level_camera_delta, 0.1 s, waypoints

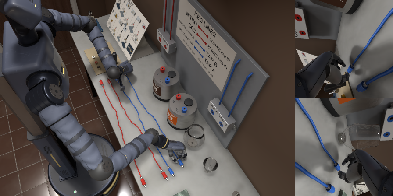R 161 1263 505, 30 77 -57, 89 0 46, 11, tips 16 28 124, 16 65 125, 6 43 73, -10 40 65, -21 39 59. L -149 1262 1094, -30 77 57, -88 0 -47, 12, tips 15 -28 123, 16 -65 125, 6 -43 73, -10 -40 65, -21 -39 59. Base. Camera 2180, 0 82 57, 100 0 0

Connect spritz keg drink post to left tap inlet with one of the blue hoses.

R500516500501500500507t499495501i499505501m500500501r500500501l499500501 L500516500499500500506t500503501i499496501m500500500r500500500l500500500 B501500500
